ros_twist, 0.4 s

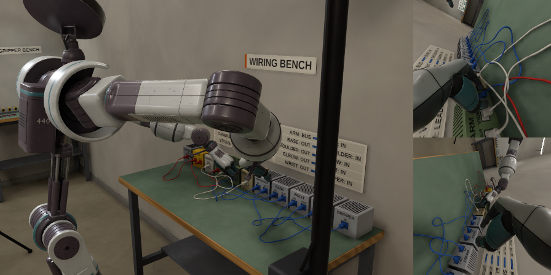R 604 -322 207, 70 1 -71, 1 100 2, 15, tips 21 33 153, 23 83 155, 9 54 92. L 771 50 50, 52 -2 -85, 0 100 -2, 13, tips 22 -35 153, 23 -82 155, 9 -54 92. Base. Camera -370 -1276 739, 58 77 -27, 80 -60 -2

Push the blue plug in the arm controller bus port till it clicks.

right_twist: {linear: {x: 0.000, y: 0.000, z: 0.000}, angular: {x: 0.00, y: 0.00, z: 0.00}}
right_gripper: {position: 0.015}
right_thumb: {thumb_x: 0.000, thumb_y: 0.000, thumb_z: 0.000}
right_index: {index_x: 0.000, index_y: 0.000, index_z: 0.000}
right_middle: {middle_x: 0.000, middle_y: 0.000, middle_z: 0.000}
left_twist: {linear: {x: 0.000, y: 0.000, z: -0.002}, angular: {x: 0.00, y: 0.00, z: 0.00}}
left_gripper: {position: 0.011}
left_thumb: {thumb_x: 0.000, thumb_y: -0.006, thumb_z: 0.000}
left_index: {index_x: 0.001, index_y: 0.009, index_z: 0.000}
left_middle: {middle_x: 0.000, middle_y: 0.000, middle_z: 0.000}
cmd_vel: {linear: {x: 0.000, y: 0.000}, angular: {z: 0.000}}
